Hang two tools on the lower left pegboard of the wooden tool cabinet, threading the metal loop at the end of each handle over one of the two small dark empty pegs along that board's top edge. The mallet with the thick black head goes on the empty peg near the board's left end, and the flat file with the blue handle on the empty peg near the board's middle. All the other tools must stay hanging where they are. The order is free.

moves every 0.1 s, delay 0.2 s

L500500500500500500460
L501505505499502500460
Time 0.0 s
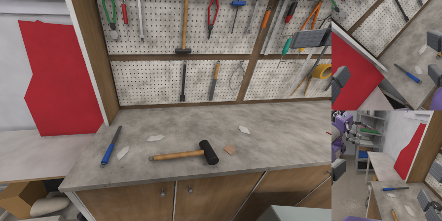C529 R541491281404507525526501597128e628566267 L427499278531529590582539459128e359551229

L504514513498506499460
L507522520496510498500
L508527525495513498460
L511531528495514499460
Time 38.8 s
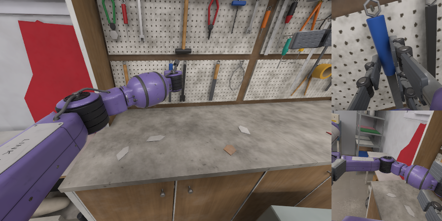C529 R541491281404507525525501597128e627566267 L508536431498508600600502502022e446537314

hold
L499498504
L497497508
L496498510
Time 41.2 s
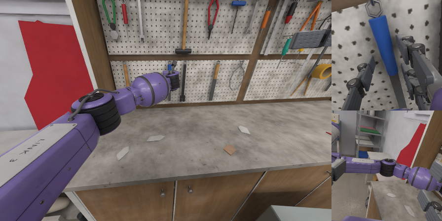C529 R541491281404507525526501597128e628566267 L506538441498508600600502502045e454538314

L499500469
L498502462498500499535
L493508457494500499500
L487514456491499499500
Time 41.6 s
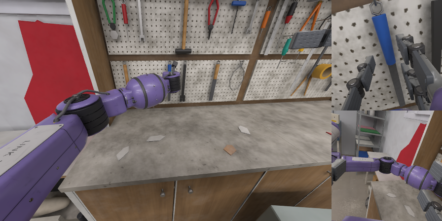C529 R541491281404507525525501597128e628566267 L505539426498510599600501502045e442539313

L481520460489499499500
L479522466488500499500e468497492
L481521473488500499500
L485516479490500499500
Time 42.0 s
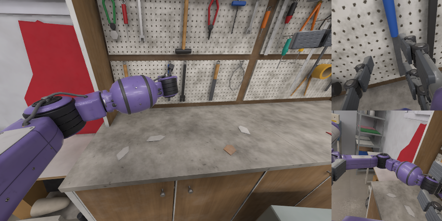C529 R541491281403507525525501597128e628566268 L498546411498524597600501502067e426539310

L492510488494500500500
L497504496
L500501500499499500500
hold
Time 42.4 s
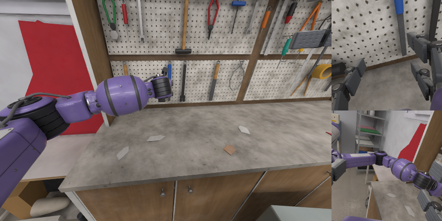C529 R541491281404507525525501597128e628566268 L494550405499532595600500501080e420538308

hold
hold
hold
L500500500
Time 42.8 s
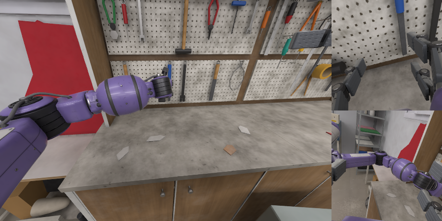C529 R541491281404507525525501597128e628566267 L494550405498533594600500502080e421538309

hold
hold
hold
hold
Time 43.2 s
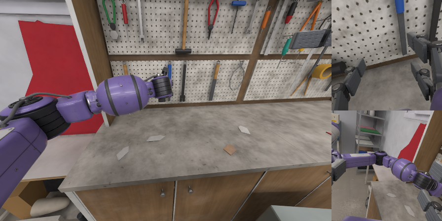C529 R541491281404507525526501597128e628566267 L494550405498533594600500502080e421538308

hold
hold
hold
hold
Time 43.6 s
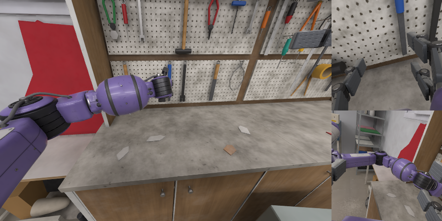C529 R541491281404507525526501597128e628566267 L494550405498533594600500502080e421538308

hold
hold
hold
hold
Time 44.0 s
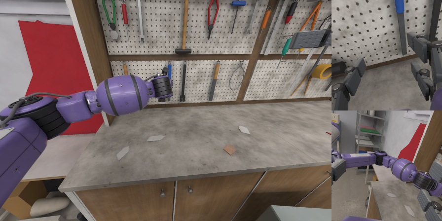C529 R541491281404507525526501597128e628566267 L494550405498533594600500502080e421538308

done
